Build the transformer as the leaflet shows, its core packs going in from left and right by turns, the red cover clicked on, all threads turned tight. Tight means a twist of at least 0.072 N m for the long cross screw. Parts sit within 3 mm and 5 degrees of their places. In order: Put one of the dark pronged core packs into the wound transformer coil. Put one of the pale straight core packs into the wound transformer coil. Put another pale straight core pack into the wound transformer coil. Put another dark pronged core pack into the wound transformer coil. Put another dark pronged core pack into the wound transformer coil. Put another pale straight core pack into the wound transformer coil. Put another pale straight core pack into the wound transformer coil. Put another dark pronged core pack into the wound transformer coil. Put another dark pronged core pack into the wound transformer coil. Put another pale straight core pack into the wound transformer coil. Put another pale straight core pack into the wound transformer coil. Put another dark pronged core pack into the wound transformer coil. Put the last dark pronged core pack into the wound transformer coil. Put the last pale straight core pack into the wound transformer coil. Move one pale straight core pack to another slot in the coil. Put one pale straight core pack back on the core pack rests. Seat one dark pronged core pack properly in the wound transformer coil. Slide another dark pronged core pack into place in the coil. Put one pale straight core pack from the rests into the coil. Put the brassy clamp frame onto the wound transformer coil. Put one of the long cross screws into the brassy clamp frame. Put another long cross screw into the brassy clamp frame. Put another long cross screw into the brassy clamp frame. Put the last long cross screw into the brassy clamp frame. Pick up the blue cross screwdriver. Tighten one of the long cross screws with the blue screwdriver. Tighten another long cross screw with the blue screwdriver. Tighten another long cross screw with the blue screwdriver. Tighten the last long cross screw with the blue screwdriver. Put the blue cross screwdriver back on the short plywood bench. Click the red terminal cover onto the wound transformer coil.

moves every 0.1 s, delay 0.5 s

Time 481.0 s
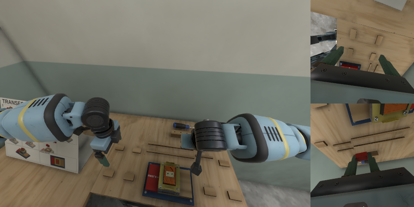C537 R538609316505591542401500513031e613560284 L458609311500600500516500599106e386549284 E500538

R478506477500501500500e464480513
R487510488e478486507
R495510496e490491502
R499506499e497496501
hold
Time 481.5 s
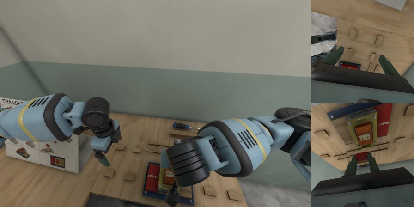C537 R520607299507591542401500517031e592556296 L458609311500600500516500599106e386549284 E500538

hold
R500499500
hold
hold
hold
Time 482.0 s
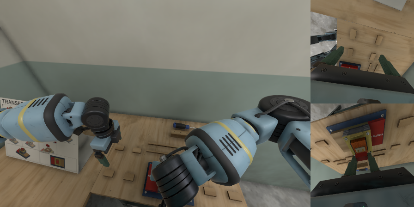C537 R515611294508591541402500518031e581549300 L458609311500600500516500599106e386549284 E500538

R501505500
R502509500
R501510500
R500509500
R500509500
R500510501
R500514501
